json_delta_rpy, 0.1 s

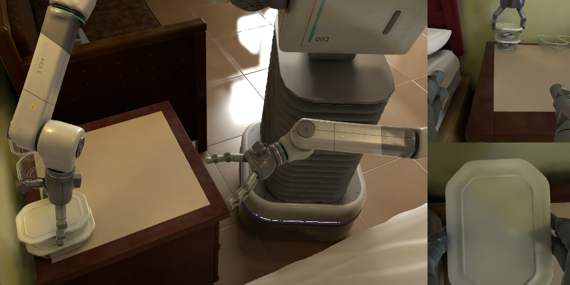R 542 -708 641, 17 -29 -94, -89 -46 -1, 110, tips 0 -66 146, 12 63 146, -12 60 146. L 411 -321 635, 39 -89 -23, -91 -40 0, 126, tips 0 75 146, 12 -74 146, -12 -74 146. Camera 1012 -318 1424, -68 -2 -73, -4 100 1

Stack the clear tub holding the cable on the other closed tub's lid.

{"right": {"position": {"x": 0.7, "y": 0.8, "z": 1.2}, "grip": 0.88}}
